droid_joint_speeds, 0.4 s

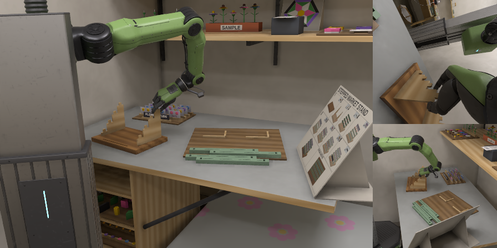R joints -56 113 86 70 -16, 373 -362 148, 44 52 -73, -70 71 8, 19, tips 15 23 124, 15 71 125, 6 44 67, -10 38 62. Torso joints 703. Base. Camera -1161 -301 559, 95 -11 -30, -13 -99 -3

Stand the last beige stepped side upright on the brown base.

[0.02, 0.00, -0.01, 0.03, 0.01, 0.96, 0.000, 0.000, 0.000, 0.000, 0.000, 0.000, 0.000, 0.000, 0.000, 0.000, 0.000, 0.000, -0.019, 0.000, 0.000, 0.000]
